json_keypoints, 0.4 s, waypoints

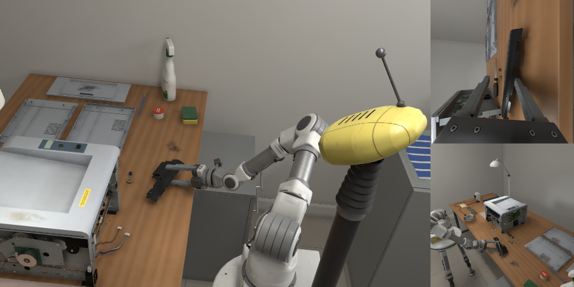R 345 -459 46, 90 -31 -30, -28 10 -95, 56. Camera 206 837 1180, 0 -80 -60, -99 -6 8
{"arm": {"points": [237.2, -421.3, 81.9, 356.3, -462.3, 82.1, 334.6, -454.9, 9.6]}}

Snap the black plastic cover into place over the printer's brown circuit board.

{"arm": {"points": [263.4, -430.1, 109.8, 377.3, -469.4, 73.2, 336.5, -455.5, 10.5]}}
